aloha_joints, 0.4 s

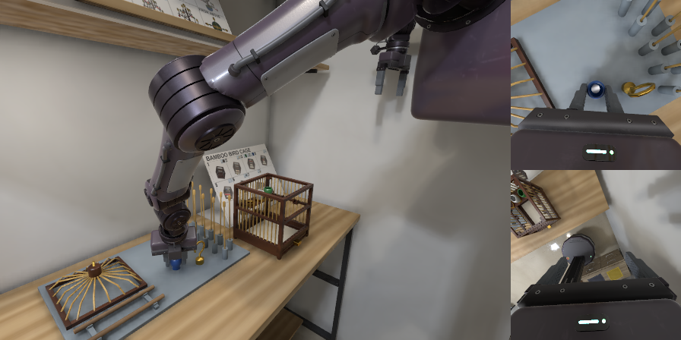R joints -17 139 23 111 -68 42 138, 439 -312 528, 0 0 -100, 0 -100 0, 110. L joints 34 50 -68 56 -27 -5 68, 530 411 37, 40 -9 -91, -22 -97 0, 33. Torso joints 945. Base. Camera -112 544 487, 83 -50 -27, -51 -86 4
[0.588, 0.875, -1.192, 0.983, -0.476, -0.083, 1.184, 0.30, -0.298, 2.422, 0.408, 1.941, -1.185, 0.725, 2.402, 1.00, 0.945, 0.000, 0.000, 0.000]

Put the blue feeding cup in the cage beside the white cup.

[0.600, 0.927, -1.195, 1.065, -0.499, -0.105, 1.219, 0.25, -0.297, 2.421, 0.407, 1.943, -1.186, 0.724, 2.402, 1.00, 0.945, 0.000, 0.000, 0.000]
